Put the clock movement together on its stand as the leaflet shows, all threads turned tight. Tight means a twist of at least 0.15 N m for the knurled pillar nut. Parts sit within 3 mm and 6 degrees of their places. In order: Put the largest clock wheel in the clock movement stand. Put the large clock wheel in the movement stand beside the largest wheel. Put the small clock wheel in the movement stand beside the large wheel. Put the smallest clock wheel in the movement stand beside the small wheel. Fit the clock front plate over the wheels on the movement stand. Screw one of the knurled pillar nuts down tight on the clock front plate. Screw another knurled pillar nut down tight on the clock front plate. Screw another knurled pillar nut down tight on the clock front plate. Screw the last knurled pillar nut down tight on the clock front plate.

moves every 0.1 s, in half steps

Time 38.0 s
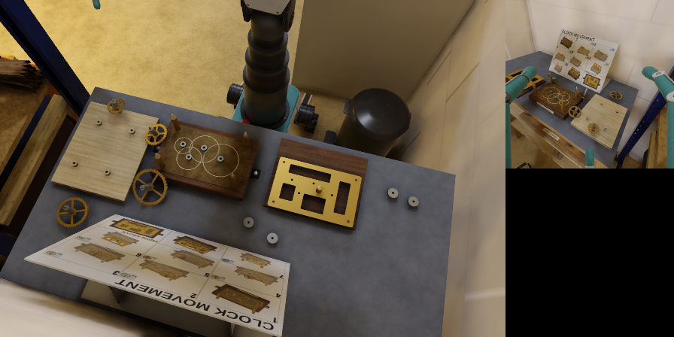C568 R417645408520537409407537494175t500404700i583548700m417548700e399705487

R504498502
R504504502t500506500i495497500m505497500
R502514501501498498500t500512500i490494500m510494500e527516514
R503532497503496493500t500512500i490494500m510494500e550530530
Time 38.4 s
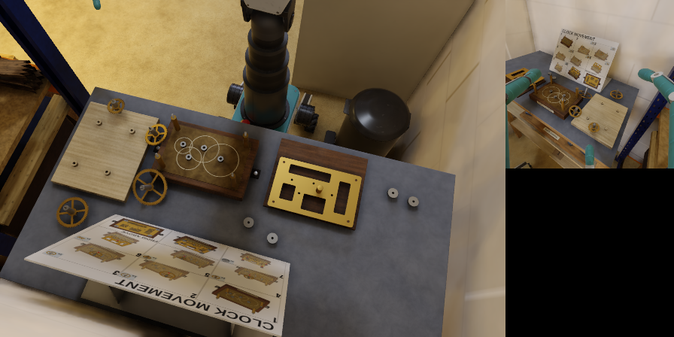C568 R417647408521538410407537494161t500413700i575543700m425543700e400706487

R504554495505492487500t500511500i491495500m509495500e576542541
R508578486508492482500t500511500i490495500m510495500e600548551
R515598476510490476500t500511500i490495500m510495500e614554539
R527606457513492469500t500511500i491495500m509495500e608552522
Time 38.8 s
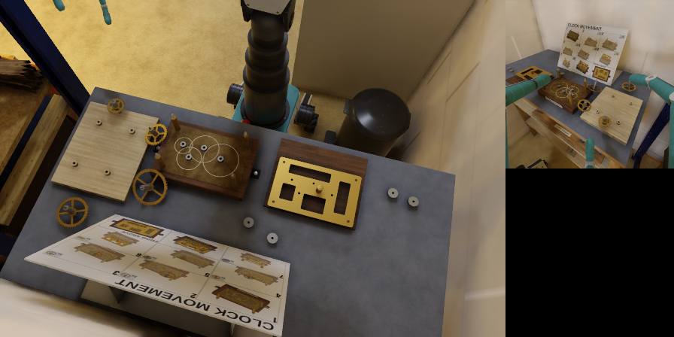C568 R419660406530539413413548491133t500427700i563537700m437537700e414713495

R539604438516494463500t500511500i491494500m509494500
R551588420519500460500t500511500i491494500m509494500
R561570407522506459500t500511500i490494500m509494500
R568548396524510458500t500511500i490494500m510494500
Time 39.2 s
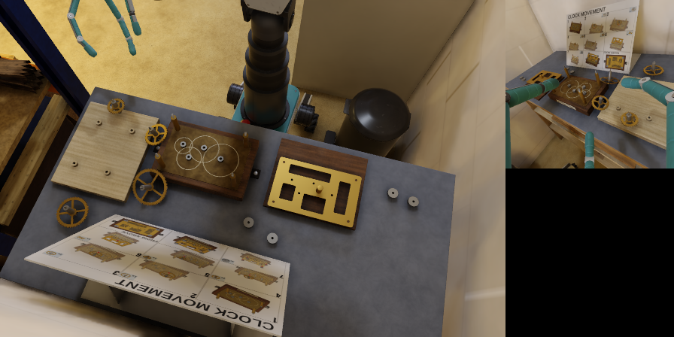C568 R426674394539539417425566496110t500440700i554531700m446531700e427720494

R571530389526514459500t500511500i490494500m510495500
R573514385528516460500t500511500i490494500m510495500e440498436
R572502383530520460500t500512500i490494500m510494500e423492411
R572492383532524461500t500512500i490494500m510494500e412484385
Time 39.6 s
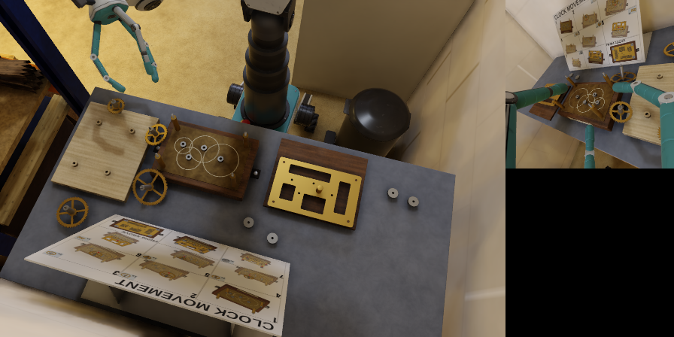C568 R440679373543543421446583517077t500456700i539522700m460523700e419720484

R570482382533526462500t500512500i489494500m510494500e407476361
R569476384533528462500t500512500i489494500m511494500e415468336
R564472384535530463500t500513500i489494500m511494500e436462314
R563468383538534462500t500506500i490495500m510494500e460456298
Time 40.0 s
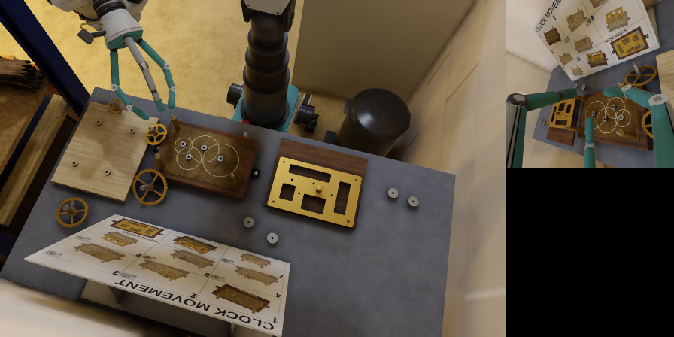C568 R451677353541550424470586541046t500472700i526515700m473516700e404716457

R561464382542538462500t500505500i495497500m505497500e482444292
R560462384544540462500t500503499i498499499m502498499e478420306
R556460385547544461500t500509498i492495497m508495497e471394327
R548462386551550461500t500501500i499499500m502499500e468374345
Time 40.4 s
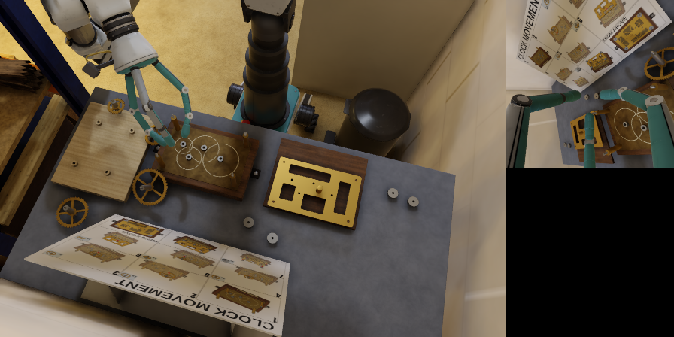C568 R461672333536562430502574567030t500479698i519511698m481511698e401703422

R541462387556556461500t500498501e480364357
R535466391559562462500e489354367
R527470396563568464500t500498500e495346383
R513478403569574466500e498338402
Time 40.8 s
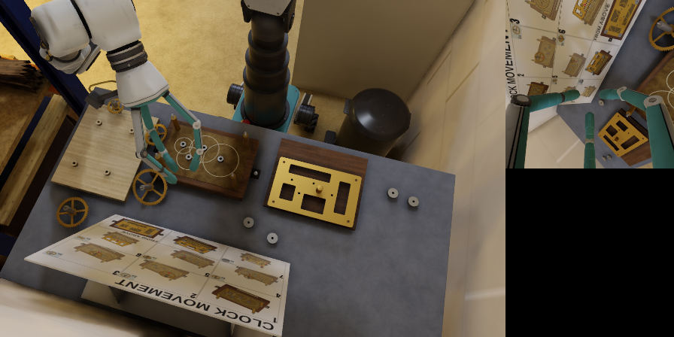C568 R466668315528578444543542580036t500475700i521512700m479512700e399679397

R500486413573578470500e507338418
R483498428575580477500e513342434
R470512444576580484500e517354449
R453528463574578490500e520374463
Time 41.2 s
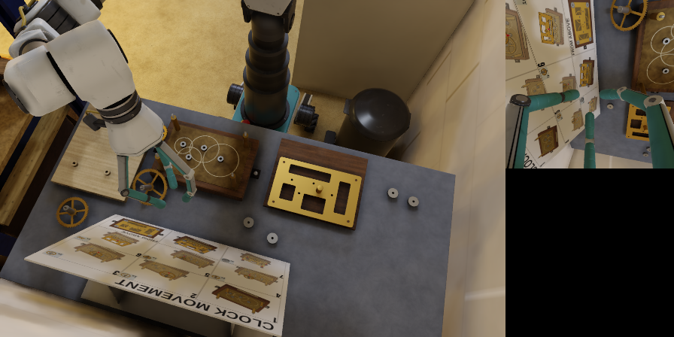C568 R462670305519595474580501561036t500475699i521512700m479512700e401651384

R441542479572572498500e525396472
R432556495568562503500e526420479
R428568511564550508500e528440479
R429574520556536506500e524460484
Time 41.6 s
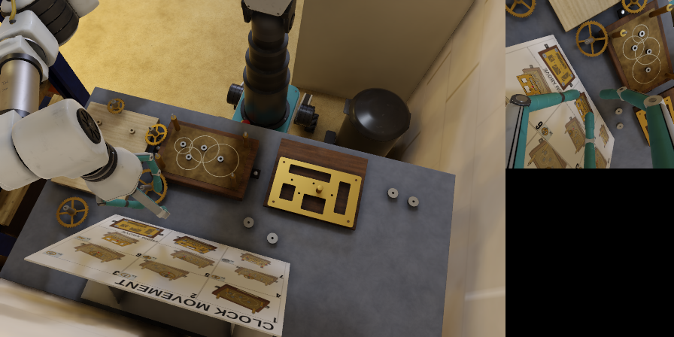C568 R451680306514599508595485526036t500475699i521512700m479512700e406635379

R433576530549524508500e521474487
R443574532539514506500e514486493
R455570533531506504500e512498492
R468562530521502502500e503512497
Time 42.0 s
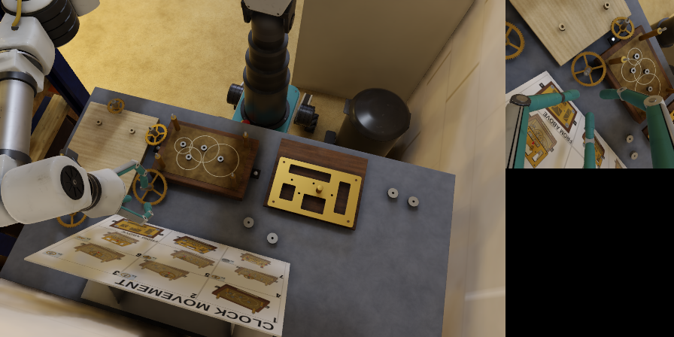C568 R440693312512595530598483513036t500475699i521512700m479512700e408632377

R480552526514500502500
R489542521
R498528514504498500500
R502516510
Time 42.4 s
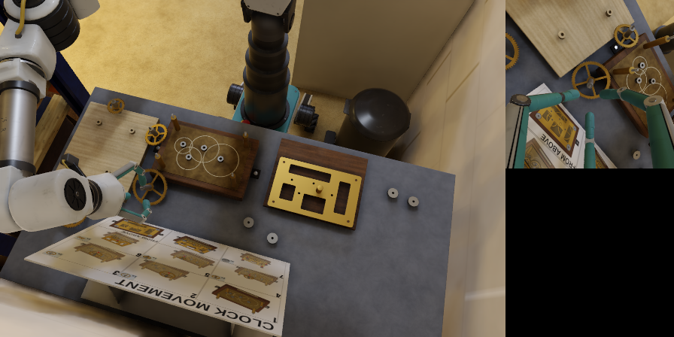C568 R438700316512593534598483513036t500475699i521512700m479512700e408635378

hold
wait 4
R504496502
R506494502
hold
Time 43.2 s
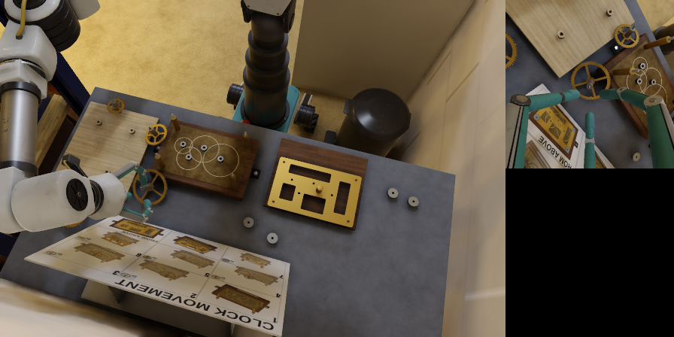C568 R438701316512593535598482513036t500475699i521512700m479512700e407635378

hold
hold
R498502510
R495508517
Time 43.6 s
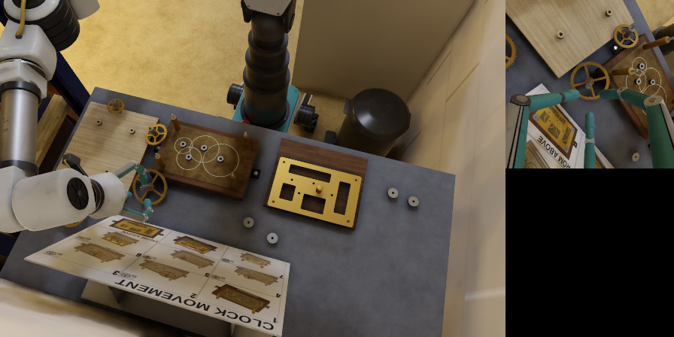C568 R438700316512593535598482513036t500475699i521512700m479512700e407635378

R491518527
R492528529
R497536527
R502540525
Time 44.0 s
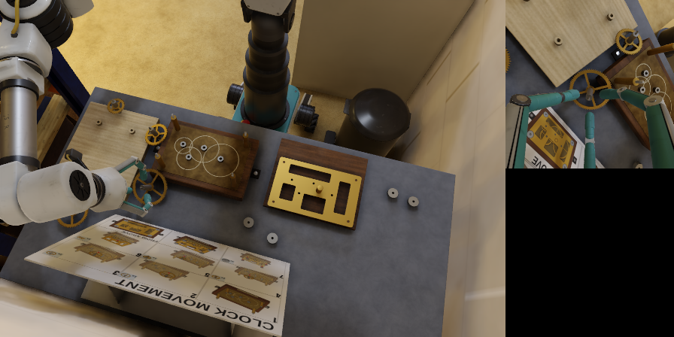C568 R437705321512593535598482513036t500475699i521512700m479512700e402638381

R507538520
R506532516
R506522511
R506514507
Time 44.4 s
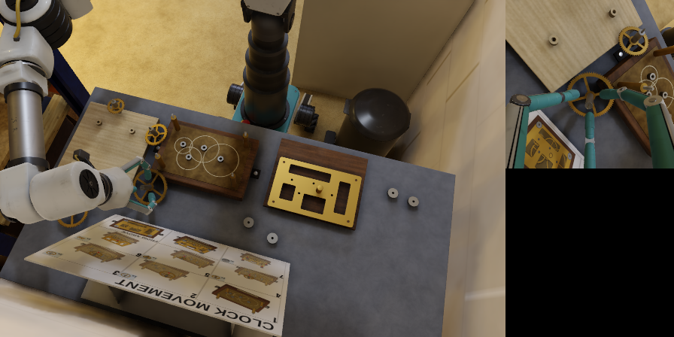C568 R437711323512593535598482513036t500475699i521512700m479512700e400641383

R505506504
hold
hold
Rt500503500i497499500m503499500
Rt500508500i492496500m507496500
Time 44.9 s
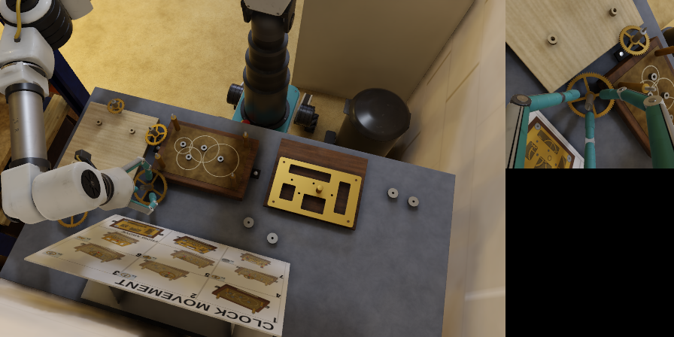C568 R438712324512593535598482513033t500477699i520512700m480512700e400641383

Rt500512500i489494500m511494500
Rt500512500i490494500m510494500
Rt500503499i496497498m505497498
Rt500507498i491495497m509494497
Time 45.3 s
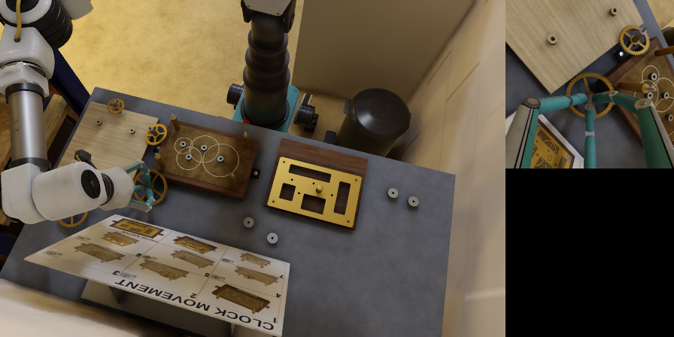C568 R438712324512593535598482513011t500487699i510506699m490506699e400641383

Rt500507498i491495497m509495497
Rt500506498i493496498m507496498
Rt500505499
Rm507496497
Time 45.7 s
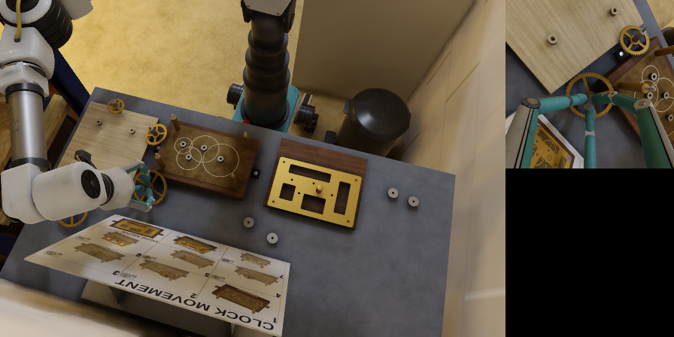C568 R438712324512593535598482513008t500488699i508505699m491505699e400641383

hold
hold
R502482501t500506498
R502464501i493496497m508495497
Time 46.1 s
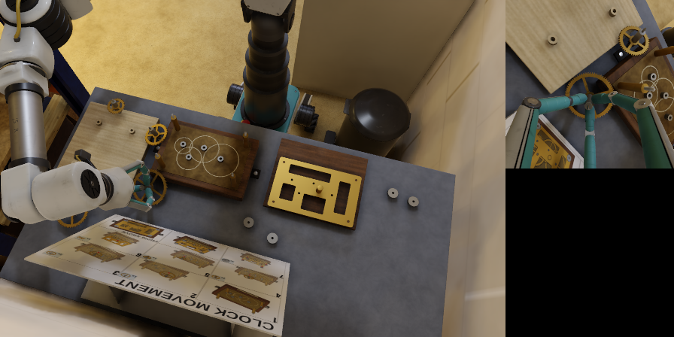C568 R437711324512593535598482513008t500489699i508505699m491505699e400641383

R504430502
R504404502e503442497
R506384502e504420502
R511380505e509398504
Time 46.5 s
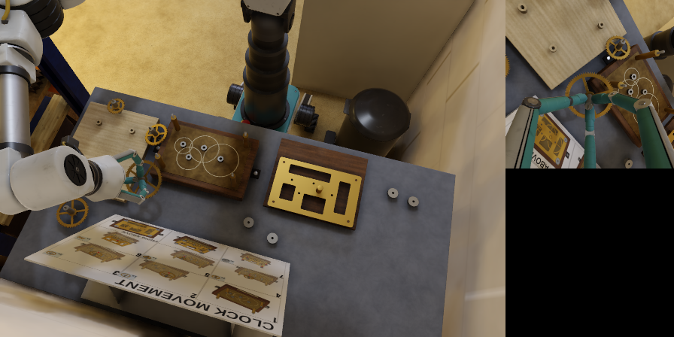C568 R438695324512593535598482513008t500489699i508505699m491505699e400633383

R536394517495498502500e502410512
R567414533490496502500e495430517
R593446546481492503500e484454523
R606466552474488504500
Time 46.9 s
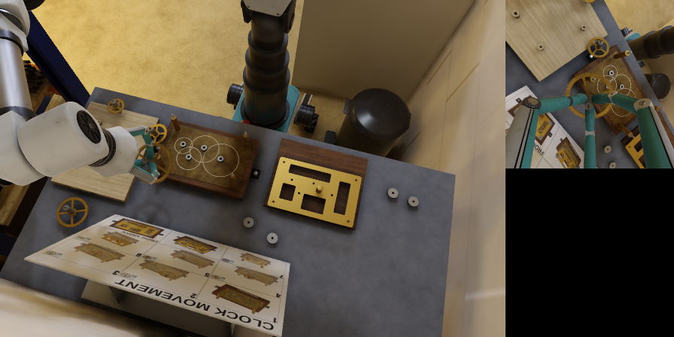C568 R448682328509596528597485518008t500489699i508505699m491505699e399619386

R610482553469486506500
R613492557468484508500
R614500555468486508500
R612510554471486507500
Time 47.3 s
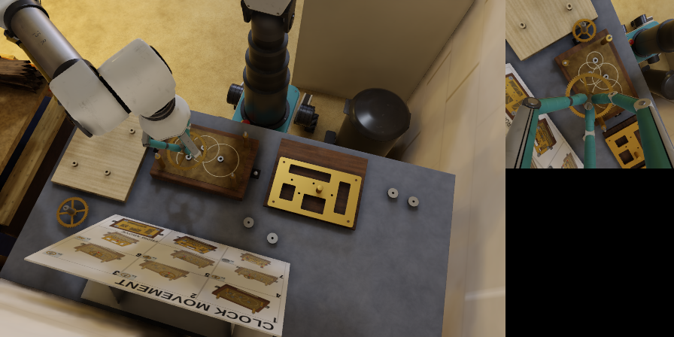C568 R467682336503599510596495528008t500489699i508505699m491505699e398613389

R604528551478488506500e515502485
R590550543483492504500
R560566528
R531572513496498500500
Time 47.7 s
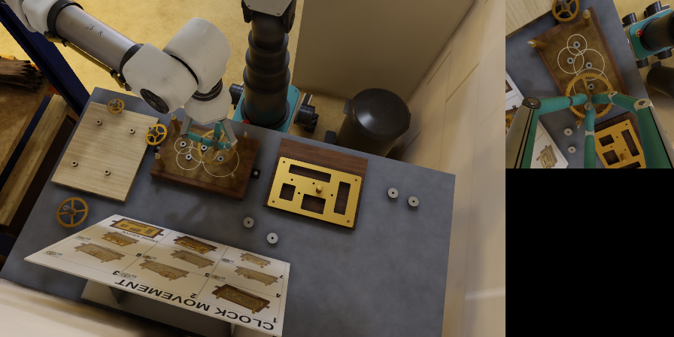C568 R480691342500600500595500533008t500489699i508505699m491505699e402614385

R510558507
R503540503
R501520503
hold
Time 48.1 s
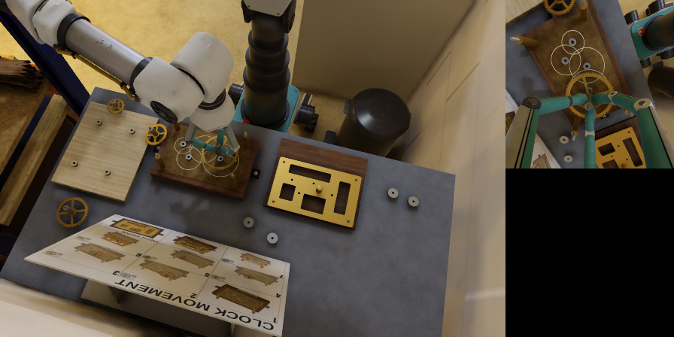C568 R480698343500600500594500533008t500489699i508505699m492505699e402618384

hold
hold
R504502500500500504500
R507506499498500510500
R509514499497500512500
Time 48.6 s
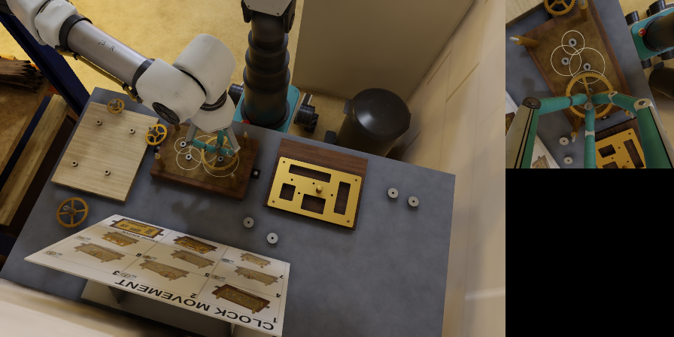C568 R480698343498600500594502533008t500489699i508505699m492505699e403618383

R509518499498500510500
R504520502
R502518501
R502512501
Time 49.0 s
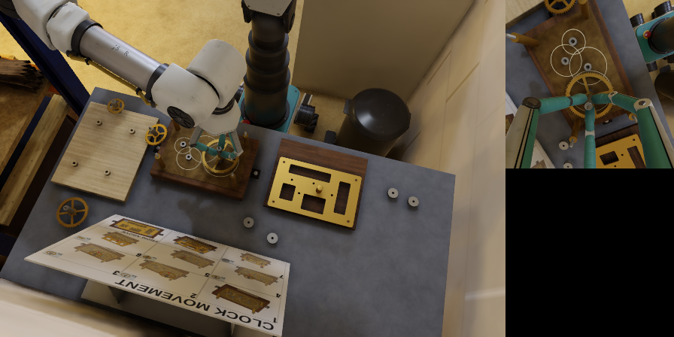C568 R481702342494600499594506533008t500489699i508505699m492505699e406618381

R504506502
R504502502
hold
hold
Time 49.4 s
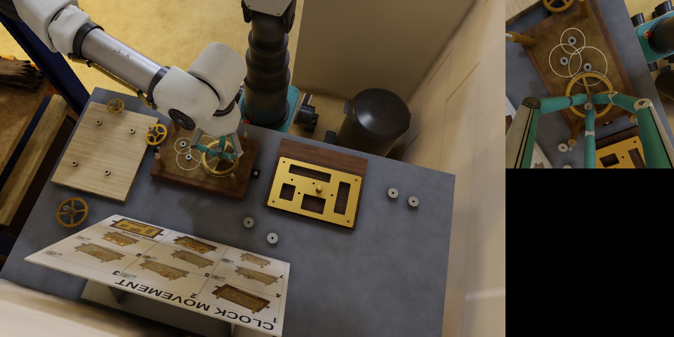C568 R481703342494600499594506533008t500489699i508505699m492505699e406619381

hold
Rt500505498i495497498m506496497
Rt500502499i498499499m502499499
Rt500499500i501500500m499500500
Rt500498500i501501500m499501500
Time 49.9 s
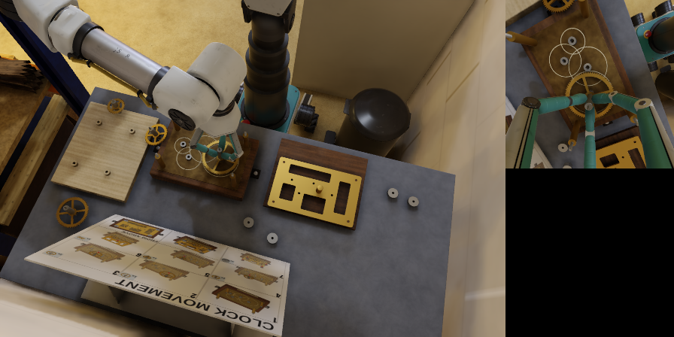C568 R481703342494600499594506533009t500488699i509505699m491506699e406619381

Rt500498500i502501500m498501500
Rt500498500i502501500m498501500
Rt500495500i505503500m495503500
Rt500496500
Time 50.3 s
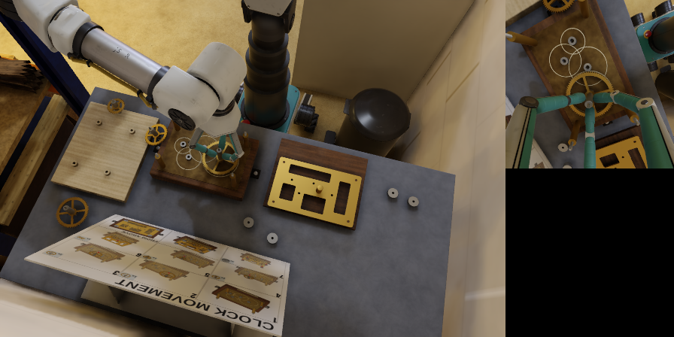C568 R481703342494600499594506533016t500485699i512507699m488507699e406619381

Ri504502500m496502500
hold
hold
R502488501
R502474501
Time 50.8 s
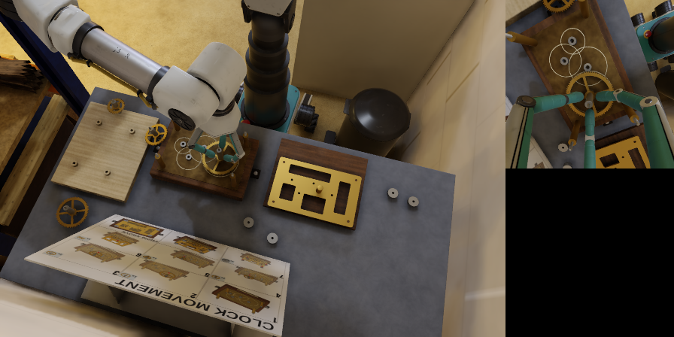C568 R481703342494600499594506533023t500482699i516509699m484509699e406619381

R502450501
R503432503
R503428503
R504432502
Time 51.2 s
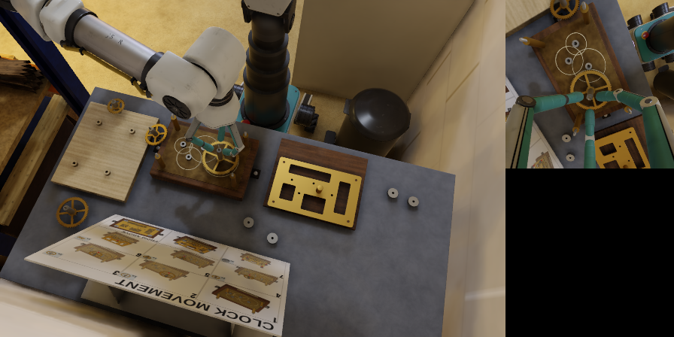C568 R481693342494600499594506533023t500482699i516509699m484509699e406614382

R502450501
R503466499
R504482502
hold
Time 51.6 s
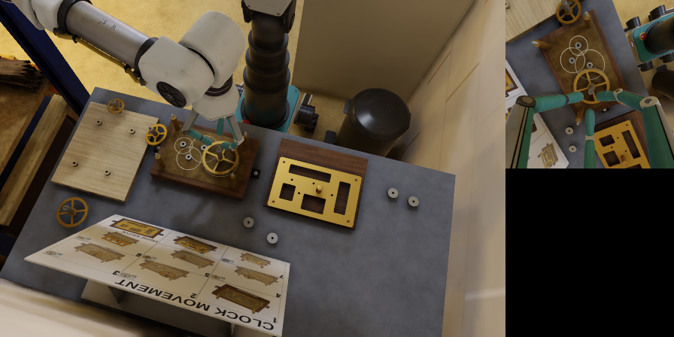C568 R481687342494600499594506533023t500482699i516509699m484509699e406611383

hold
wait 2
R502500501
Re497498503
Re497496503
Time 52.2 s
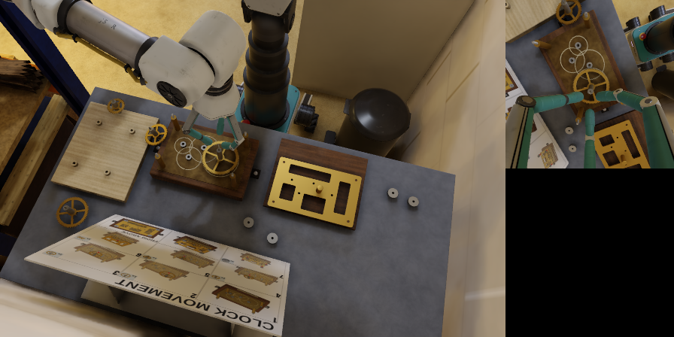C568 R481687342494600499594506533023t500482699i516509699m484509699e406611383

Re497494503
Re499492502
Re499490502
Re499488502
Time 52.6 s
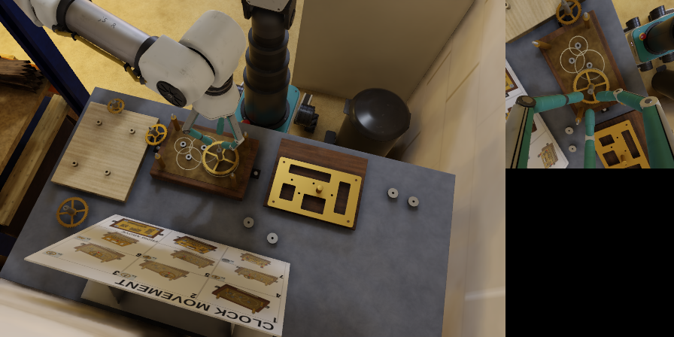C568 R481686342494600499594506533023t500482699i516509699m484509699e406609383

R502500501e498482504
Re499482502
Re498478504
Re499478502
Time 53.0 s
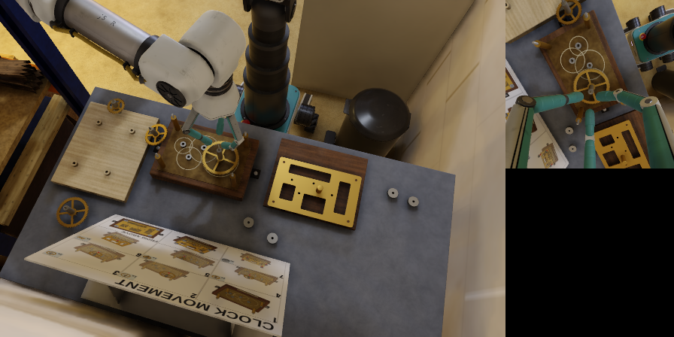C568 R481686342494600499594506533023t500482699i516509699m484509699e407606384

Re499476502
Re500476500
Re499474502
Re500478500
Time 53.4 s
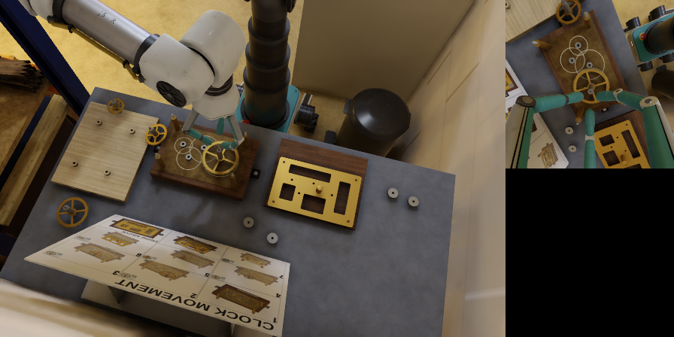C568 R481686342494600499594506533023t500482699i516509699m484509699e407601383

Re500476500
Re501474498
Re501474498
Re501474498
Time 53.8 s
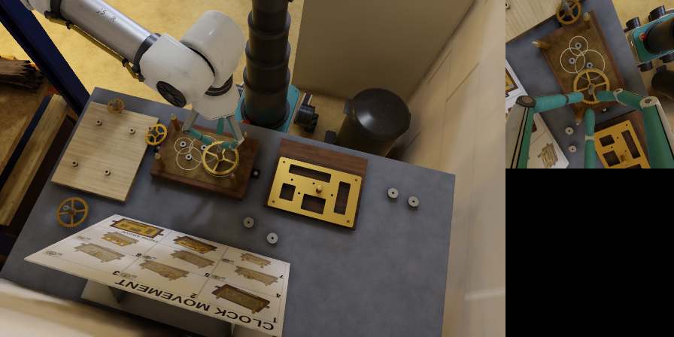C568 R481687342494600499594506533023t500482699i516509699m484509699e408596383

Re501474498
Re503474497
Re503476497
Re501478498
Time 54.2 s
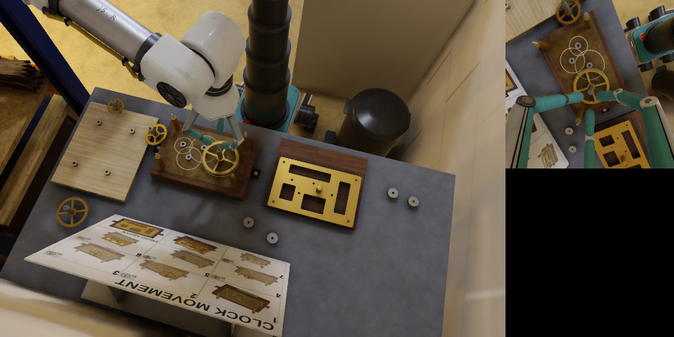C568 R481687342494600499594506533023t500482699i516509699m484509699e409592382

Re501478498
Re503480497
Re503480497
Re501482498
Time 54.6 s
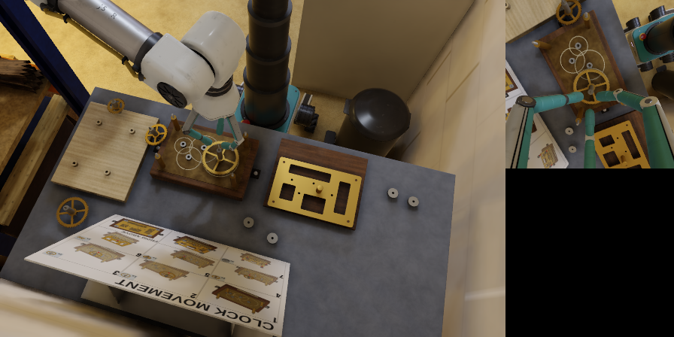C568 R481687342494600499594506533023t500482699i516509699m484509699e410588382

R504496502e500484500
Re499488502
hold
R502496501
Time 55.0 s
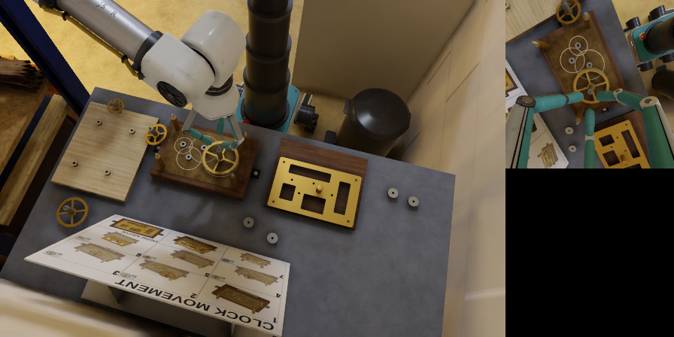C568 R481686342494600499594506533023t500482699i516509699m484509699e410585381

hold
Re500492500
hold
hold
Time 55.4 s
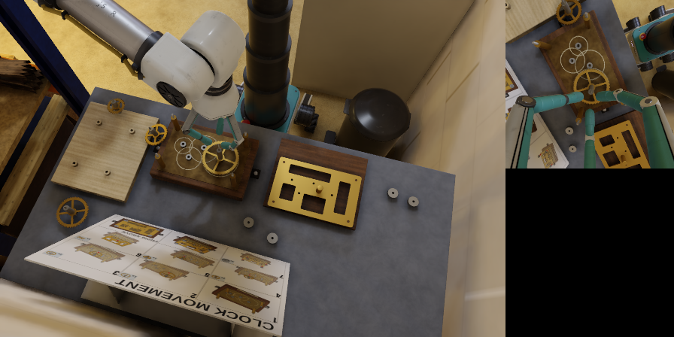C568 R481687342494600499594506533023t500482699i516509699m484509699e411585381

hold
hold
B499499500
B493493499
B483483499
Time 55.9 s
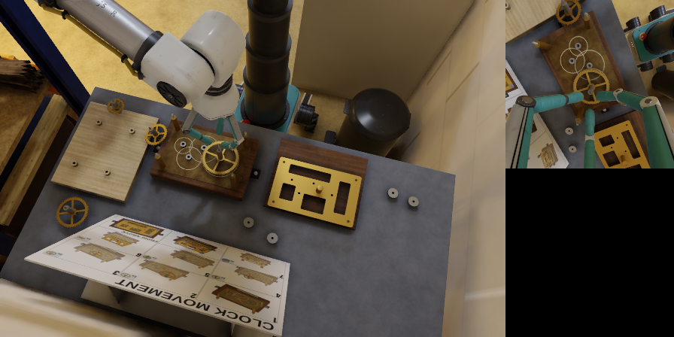C568 R481687343494600499594506533023t500482699i516509699m484509699e410584382

B473473498
B469469498
B473472498
B483483498
